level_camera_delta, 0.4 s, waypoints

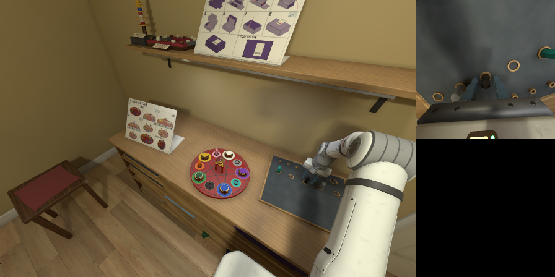R 549 701 469, 0 100 1, -67 -1 74, 36. Base. Camera 743, 0 65 76, 100 0 0

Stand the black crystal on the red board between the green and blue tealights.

R500500500500500500464 B500500500
